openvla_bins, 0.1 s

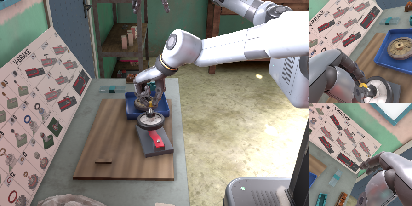R -11 -349 1119, 2 87 49, -100 0 4, 96, tips 17 -13 122, 29 106 123, 6 107 125, -18 107 121. L -11 -5 916, 2 87 49, 90 20 -39, 4, tips 17 -34 123, 24 -56 125, 6 -53 124, -13 -42 57. Camera 581, -1 -87 -49

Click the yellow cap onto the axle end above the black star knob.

128 128 128 128 128 128 255 128 128 128 128 128 128 128 128 128 128 128 128 128 128 128 128 128 128 0 128 128 128 128 128 128 128 128 128 128 128 128
